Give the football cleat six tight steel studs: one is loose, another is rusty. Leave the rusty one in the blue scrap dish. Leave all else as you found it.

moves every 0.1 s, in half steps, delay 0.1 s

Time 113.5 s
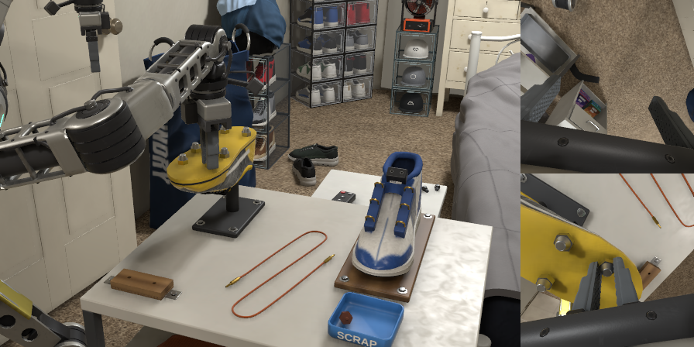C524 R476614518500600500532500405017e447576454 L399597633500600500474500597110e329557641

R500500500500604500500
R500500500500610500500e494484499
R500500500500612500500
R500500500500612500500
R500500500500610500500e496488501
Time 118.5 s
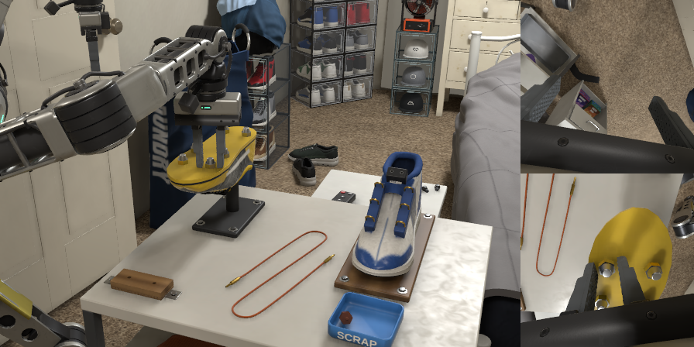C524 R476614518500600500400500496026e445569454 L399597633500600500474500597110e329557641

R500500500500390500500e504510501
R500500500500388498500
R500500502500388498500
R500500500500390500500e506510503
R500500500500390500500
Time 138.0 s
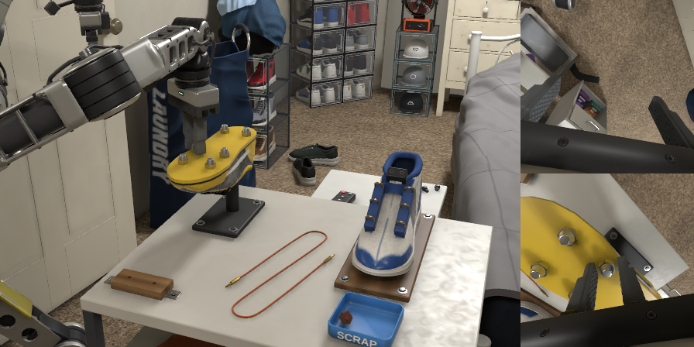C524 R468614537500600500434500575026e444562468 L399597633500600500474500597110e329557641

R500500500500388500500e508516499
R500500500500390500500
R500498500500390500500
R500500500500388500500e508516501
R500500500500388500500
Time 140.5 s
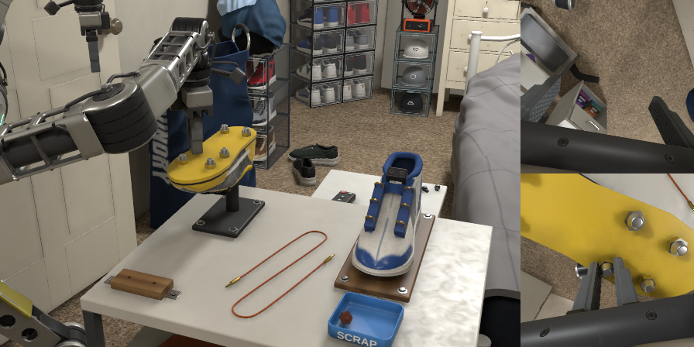C524 R468614536500600500524500403017e449574468 L399597633500600500474500597110e329557641

R500500500500610500500e494484497
R500500500500612500500
R500500500500612500500
R500500500500612500500e492482499
R500500500500612500500
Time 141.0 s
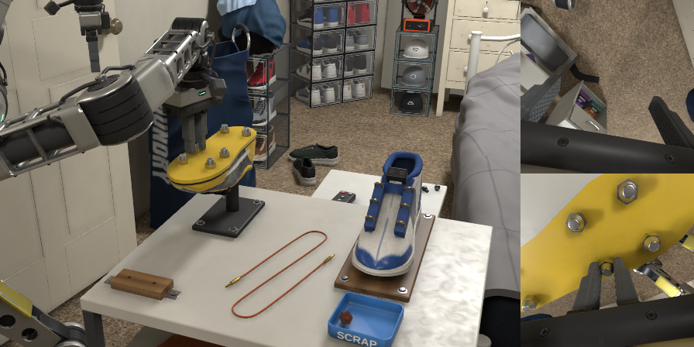C524 R468614537500600500429500430017e448571468 L399597633500600500474500597110e329557641

R500500500500610500500
R500500500500610500500e492480501
R498500500500612500500
R498500500500612500500
R498500500500610500500e491480503
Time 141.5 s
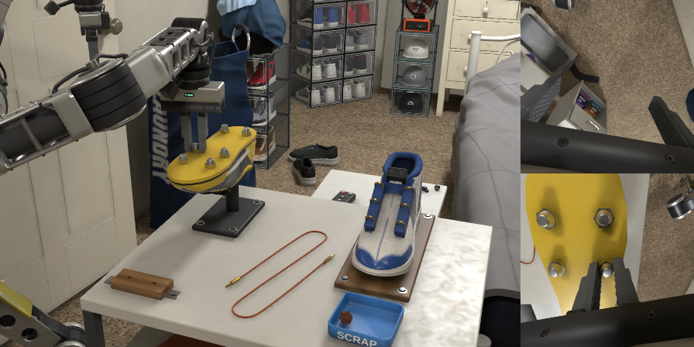C524 R468614537500600500404500527017e446566468 L399597633500600500474500597110e329557641

R498500500500610500500
R498500500500610500500e489478504
R498500500500612502500
R498500500500612500500
R498500500500610500500e487478504
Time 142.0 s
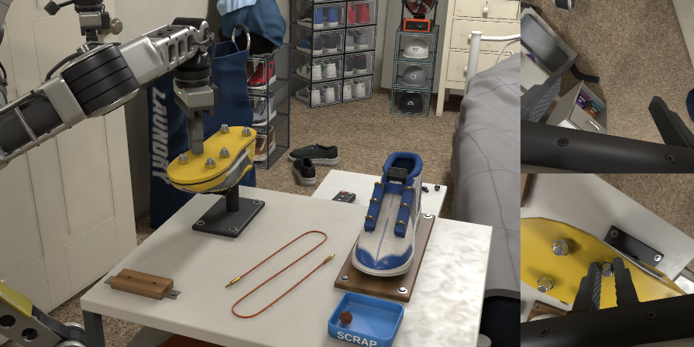C524 R468614536500600500475500597017e444561469 L399597633500600500474500597110e329557641

R498500500500610500500
R498500500500612500500e485474508
R498500500500612500500
R498500500500610500500e482476509
R498500500502608500500
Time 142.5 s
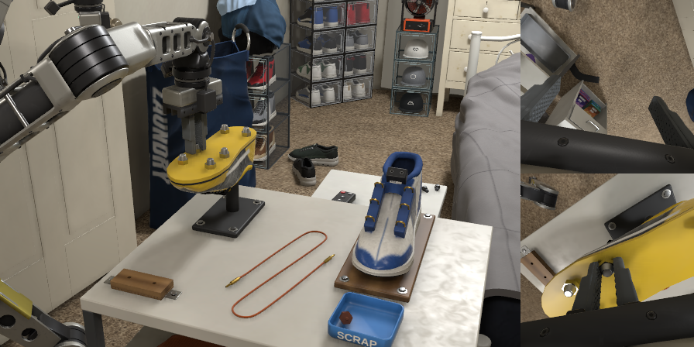C524 R468614536500600500571500570017e440555470 L399597633500600500474500597110e329557641

R498500500500600500500
R498500502500584500500e486480510
R498500502500550500500
R498500500500518500500
hold
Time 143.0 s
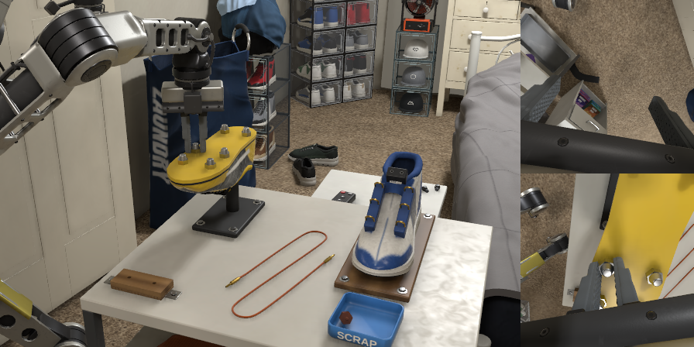C524 R468614536500600500600500507017e436550472 L399597633500600500474500597110e329557641

hold
R498500502500498500510
R498500502500498500509
hold
hold
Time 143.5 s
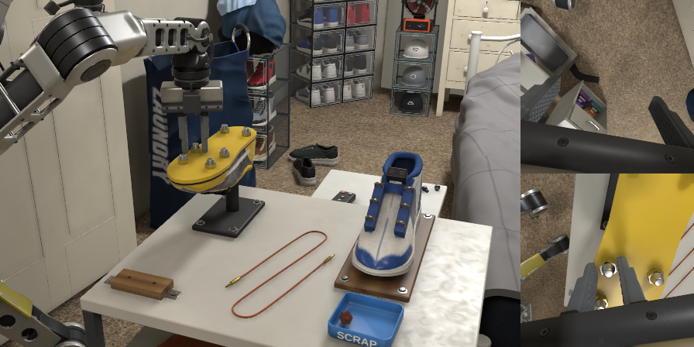C524 R468614537500600500600500507026e436550472 L399597633500600500474500597110e329557641

R502500500500494500500
R502500500500464500500
R500500500500432500500
R500500498500408500500e514518490
R500500498500394500500
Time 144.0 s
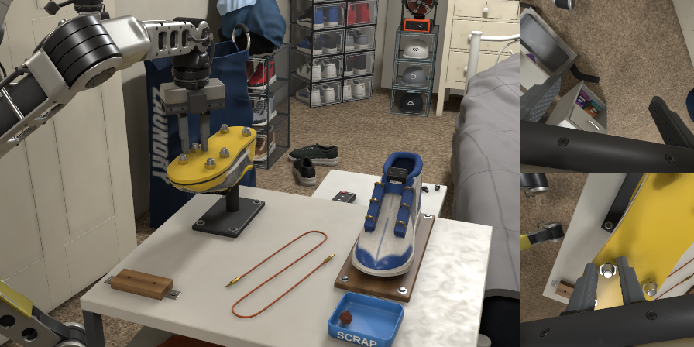C524 R468614537500600500591500541026e438552471 L399597633500600500474500597110e329557641

R500500500500390500500e515522492
R500500500500390500500
R500500500500388500500e513522494
R500502500500388500500
R500500500500390500500
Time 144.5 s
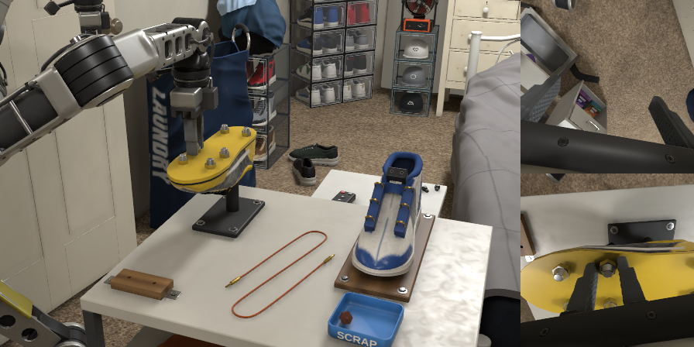C524 R468614536500600500511500599026e442558469 L399597633500600500474500597110e329557641

R500500500498390500500e511518498
R500500500498388500500
R500500502500388500500e508516499
R502502500500390500500
R500500500500390500500
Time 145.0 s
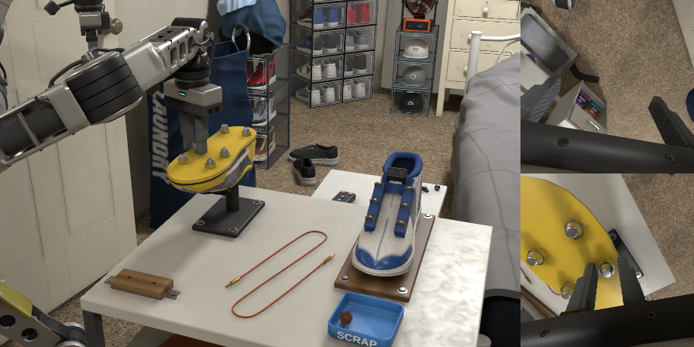C524 R468614537500600500420500560026e445563468 L399597633500600500474500597110e329557641

R500500500500388500500e508518499
R500500500500388500500
R500500500500390500500
R500500500500390500500e506514501
R500500500500388500500
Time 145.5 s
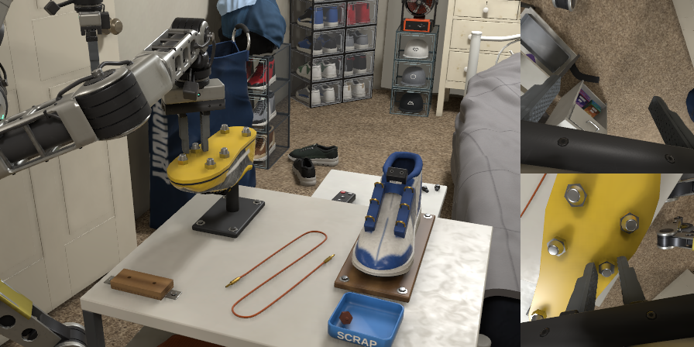C524 R468614537500600500408500461026e447569468 L399597633500600500474500597110e329557641

R498500500500388500500
R500500500500390498500e506512501
R500500500500390498500
R500500500500388500500
R500502500498390500500e504512503
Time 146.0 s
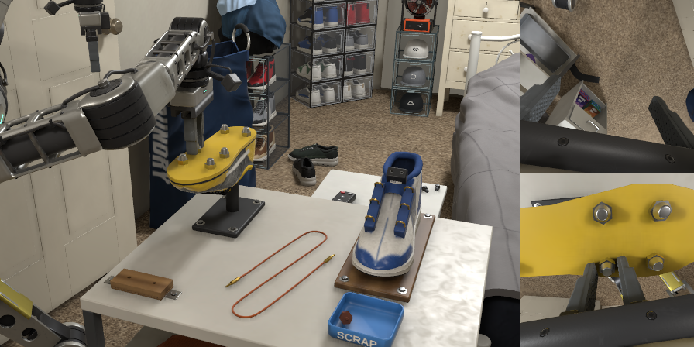C524 R468614537500600500478500403026e449573468 L399597633500600500474500597110e329557641

R500500500500400500500
R500498500500416500500
R500500500500450500500
hold
R500500500500498500500
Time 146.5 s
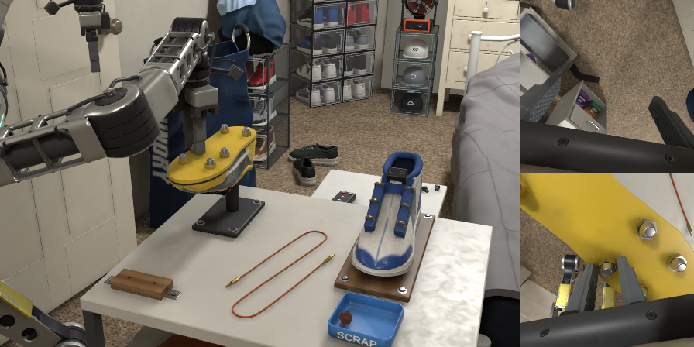C524 R468614537500600500556500417026e450576469 L399597633500600500474500597110e329557641

R500500500500500500474
hold
hold
hold
R500500500500506500500
R500500500500536500500e496490497
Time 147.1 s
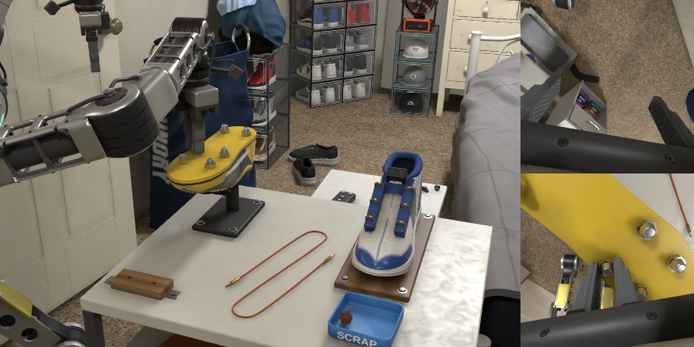C524 R468614536500600500556500417017e450576469 L399597633500600500474500597110e329557641

R500500500500570500500
R500500500500592500500
R500500500500604500500e494486497
R500502500500610500500
R500502500500612500500
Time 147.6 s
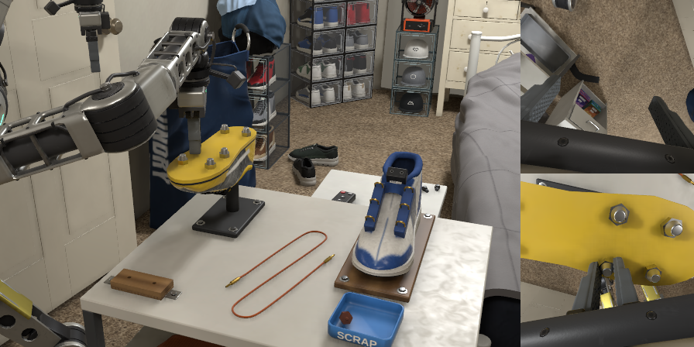C524 R468614536500600500494500400017e449573468 L399597633500600500474500597110e329557641

R500502500500612500500e494482499
R500502500500612500500
R500502500500610500500
R500502500500610500500e492484499
R500502500500612500500
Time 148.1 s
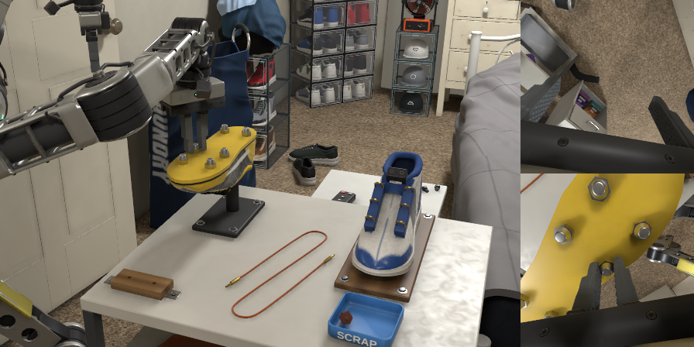C524 R468614537500600500411500455017e448569468 L399597633500600500474500597110e329557641

R498502500500612500500
R498502500500610500500e492480499
R498502500500610500500
R498502500500612500500e490480500
R498502500500612500500
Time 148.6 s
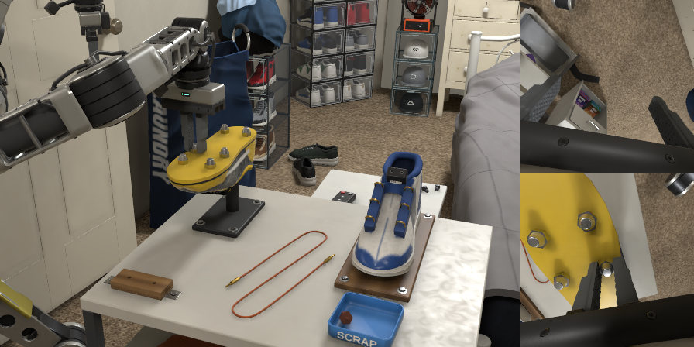C524 R468614537500600500416500555017e445564468 L399597633500600500474500597110e329557641

R498502500500610500500e489480502
R498502500500610500500
R498502500500610500500e487478504
R498502500500612500500
R498502500500612500500e485476506
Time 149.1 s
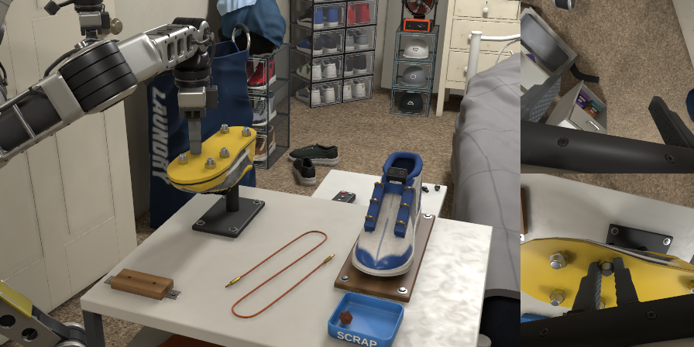C524 R468614536500600500505500600017e442559469 L399597633500600500474500597110e329557641

R498502500500610500500
R498502500500610500500
R498502502500610500500e482476509
R498502502500600500500
R498502502500584500500
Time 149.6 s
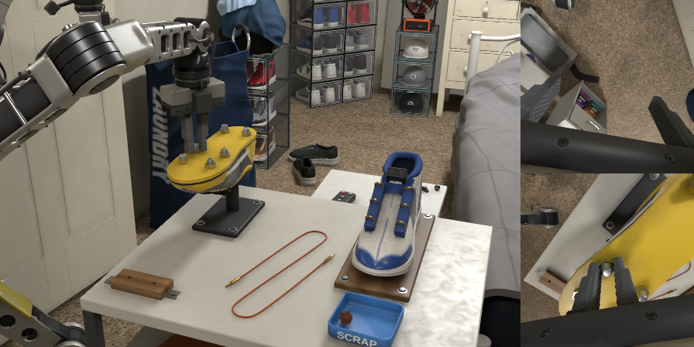C524 R468614536500600500589500545017e438553471 L399597633500600500474500597110e329557641

R498502502500550500500
hold
hold
hold
R498502502500500500510
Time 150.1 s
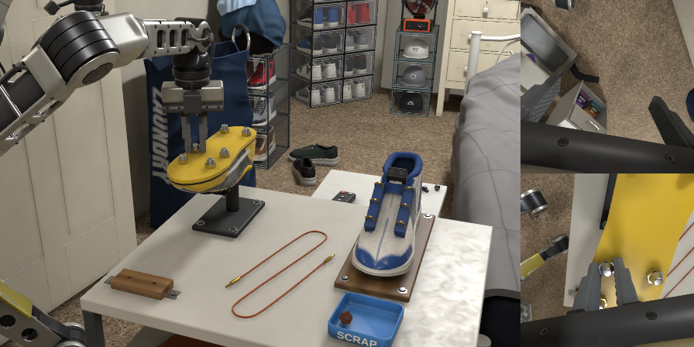C524 R468614536500600500600500507017e437551472 L399597633500600500474500597110e329557641

R498502502500500500509
hold
hold
R502498500500480500500
R500498500500446500500e507508495
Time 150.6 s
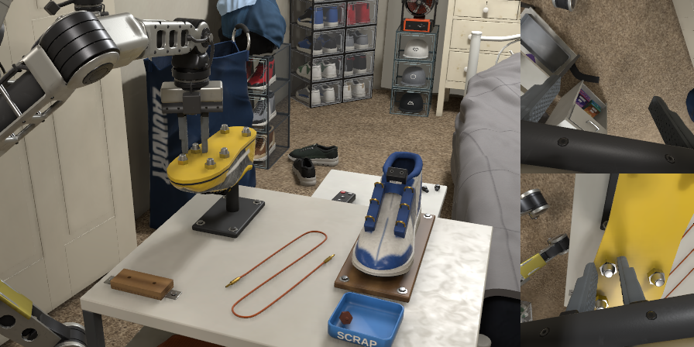C524 R468615537500600499600500508026e437551472 L399597633500600500474500597110e329557641

R500500500502416500500
R500500500500398500500e514520490
R500500498500392500500
R500500500500390500500e513522492
R500502500500390500500
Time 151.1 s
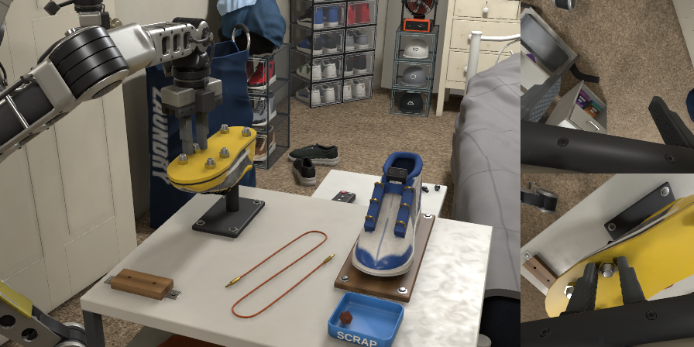C524 R468614536500600500559500580026e440555470 L399597633500600500474500597110e329557641

R500500500500388500500e513520496
R500500500500388500500
R500500500500390500500
R500500500498390500500e511518498
R502500500498390500500
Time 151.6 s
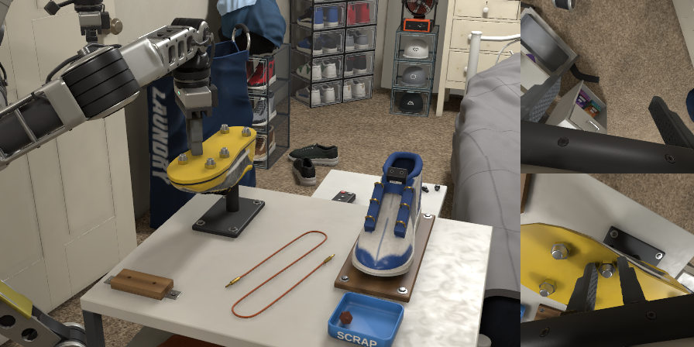C524 R468614536500600500460500592026e444562468 L399597633500600500474500597110e329557641

R500500500500388500500e508518499
R500502500500388500500
R500500500500390500500
R500500500500390500500e508514499
R500500500500388500500
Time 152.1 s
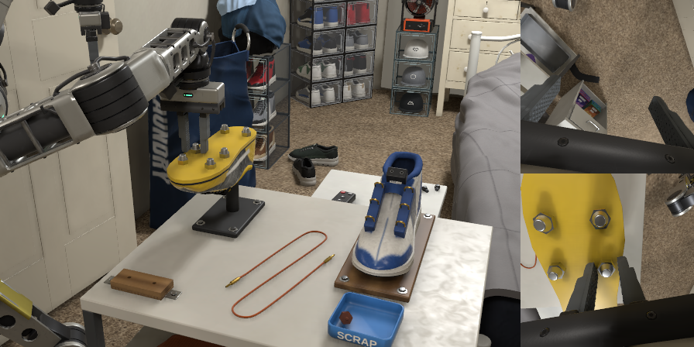C524 R468614537500600500401500512026e446567468 L399597633500600500474500597110e329558641

R500500500500388500500
R500500500500390500500e506514503
R500500500500390500500
R500500500500388498500
R500502500500388500500e504512501
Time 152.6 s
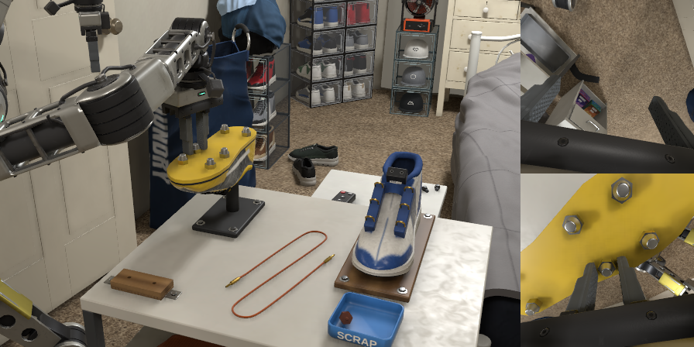C524 R468614537500600500440500420026e448571468 L399597633500600500474500597110e329557641

R500500500500390500500
R500500502500390500500
R500500500500394500500e504512501
R500500500500404500500
R500500500500432500500
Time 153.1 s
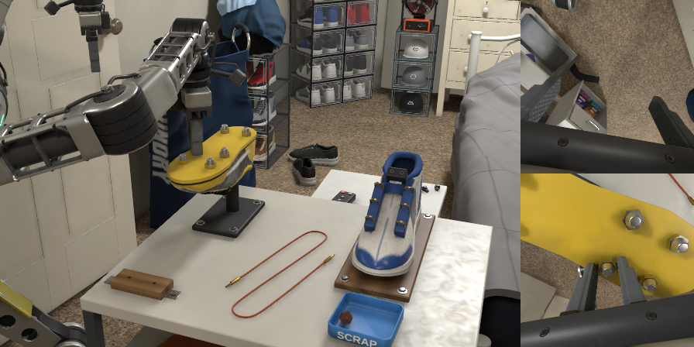C524 R468614536500600500536500407026e450575468 L399597633500600500474500597110e329557641

R500502500500468500500
hold
hold
R500500500500502500474
hold
hold
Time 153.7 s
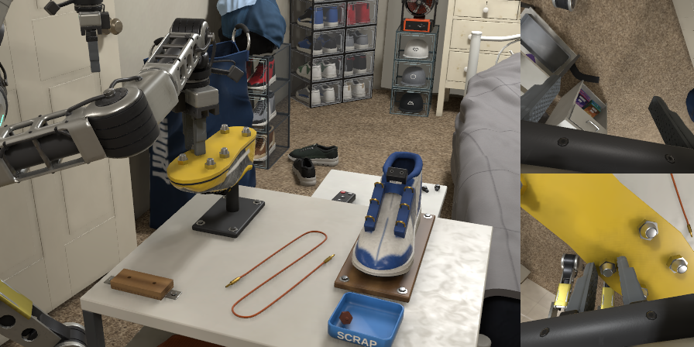C524 R468615537500600500556500417026e450576469 L399597633500600500474500597110e329557641

hold
R500500500500516500500
R500500500500544500500e496490497
R500500500500574500500
R500500500500596500500
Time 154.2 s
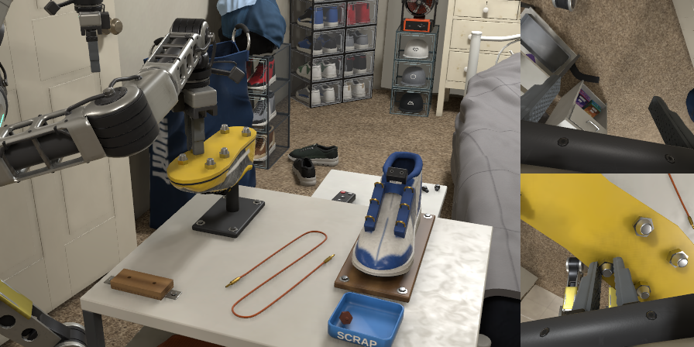C524 R468615536500600500543500410017e450575468 L399597633500600500474500597110e329557641

R500500500500608500500e496486499
R500500500500610500500
R500500500500610500500
R500500500500612500500e494482501
R500500500500612500500
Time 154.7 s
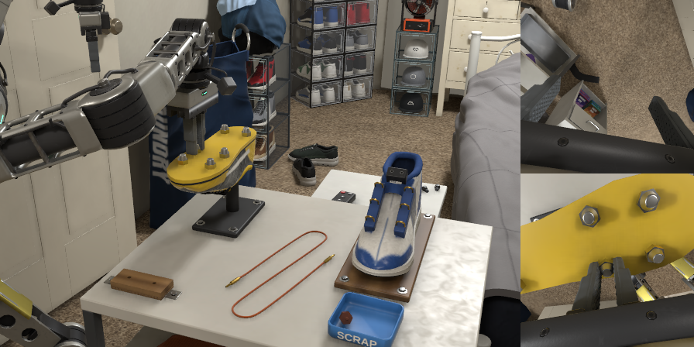C524 R468615536500600500449500414017e449572468 L399597633500600500474500597110e329557641

R500500500500612500500
R500500500500610500500e492482499
R498500500500610500500
R498500500500612500500
R498500500500612500500e492480501
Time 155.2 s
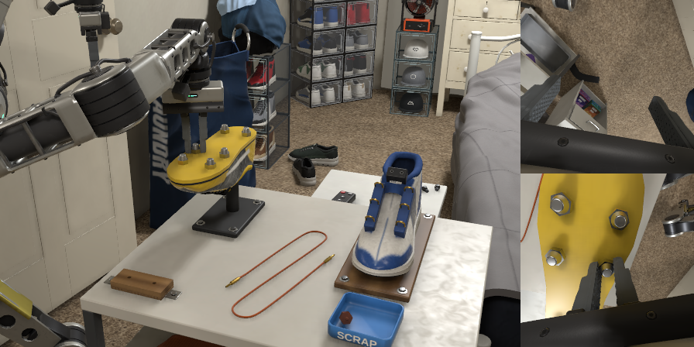C524 R468615537500600500400500501017e447568468 L399597633500600500474500597110e329557641

R498500500500610500500
R498500500500610500500e489478502
R498500500500612500500
R498500500500612500500
R498500500500610500500e487478504
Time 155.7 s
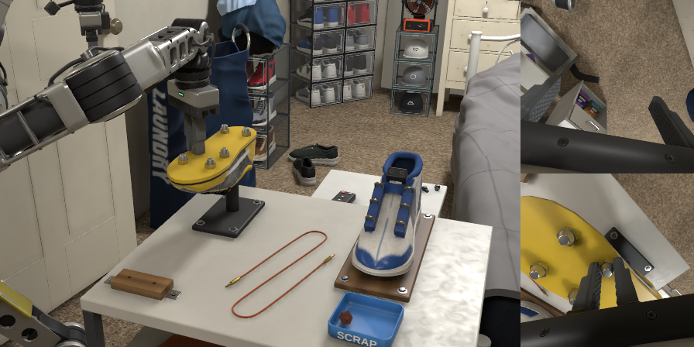C524 R468615537500600500451500587017e444562468 L399597633500600500474500597110e329557641

R498500500500610500500
R498500500500602500500
R498500500500588500500e489480504
R498500500500562500500
R500500500500530500500
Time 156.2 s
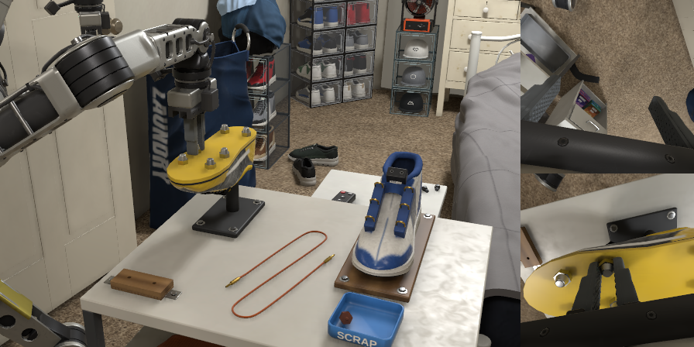C524 R468615536500600500543500591018e441557469 L399597633500600500474500597110e329557641

hold
hold
R500500500500504500512
hold
hold
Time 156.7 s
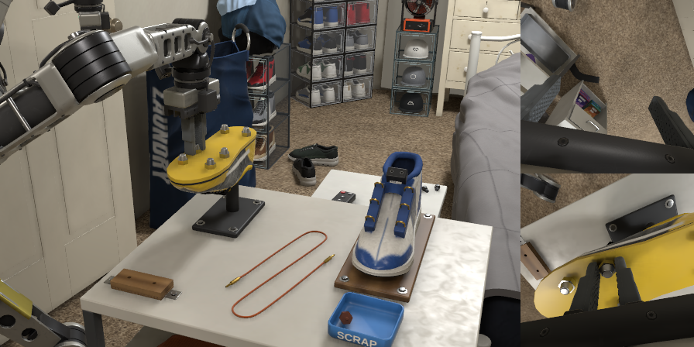C524 R468615537500600500553500585030e441556470 L399597633500600500474500597110e329557641

hold
R500496500
R500476500
R498454500500500500520
R491436494
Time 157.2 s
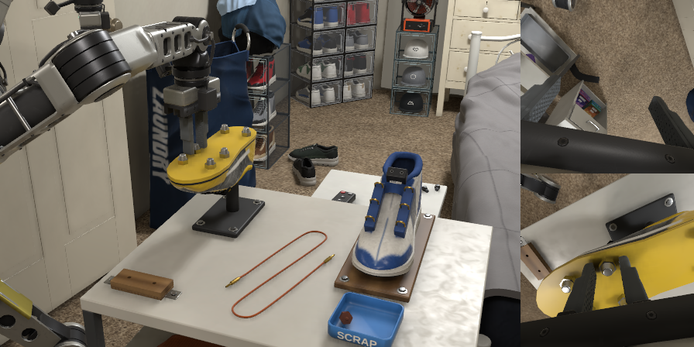C524 R468613536500600500554500584030e441556470 L399597633500600500474500597110e329557641

R484428487e477470492
R475438480
R465454476
R467468476
R473476481
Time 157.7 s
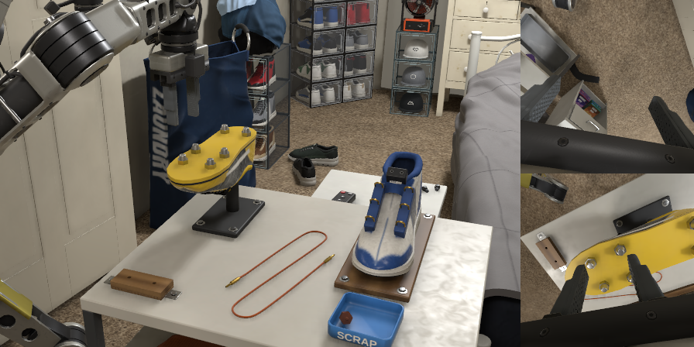C524 R462597533500600500554500584050e435549466 L399597633500600500474500597110e329557641

R484488489
hold
hold
hold
hold
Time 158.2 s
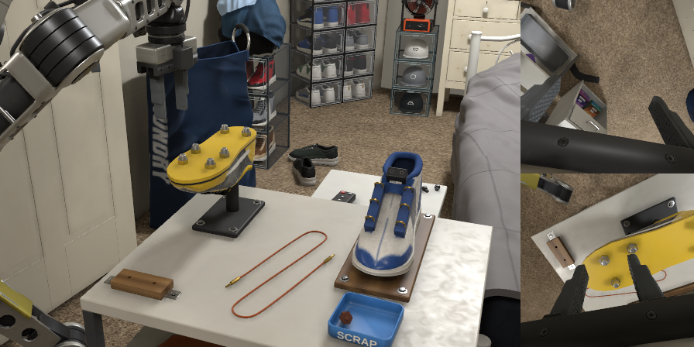C524 R458593530500600500554500584050e434548463 L399597633500600500474500597110e329557641

hold
hold
hold
hold
hold
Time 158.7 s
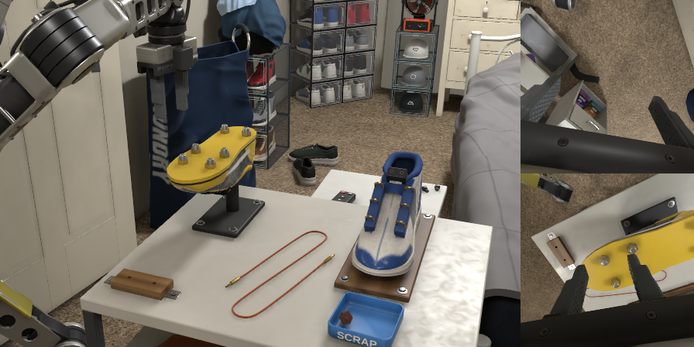C524 R458593530500600500554500584050e434548463 L399597633500600500474500597110e329557641

done
